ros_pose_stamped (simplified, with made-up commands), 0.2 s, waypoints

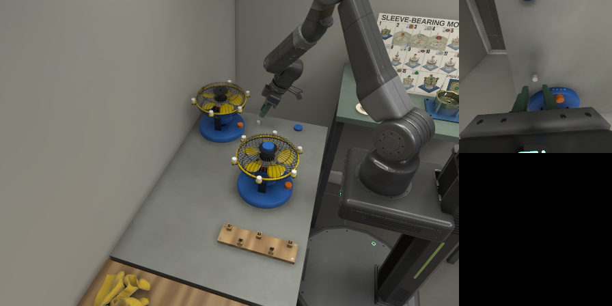R 507 -275 65, 39 5 -92, -11 99 0, 28. Base. Camera 287 779 862, 24 -68 -69, -95 -31 -2
pose: {position: {x: 0.5067, y: -0.2746, z: 0.0649}, orientation: {x: -0.054, y: 0.978, z: 0.012, w: 0.200}}
gripper: {position: 0.0282}
base: {forward: 0.0000, left: 0.0000, turn_left: 0.000}

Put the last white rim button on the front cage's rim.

pose: {position: {x: 0.5088, y: -0.2752, z: 0.0528}, orientation: {x: -0.052, y: 0.978, z: 0.011, w: 0.200}}
base: {forward: 0.0003, left: 0.0000, turn_left: 0.000}
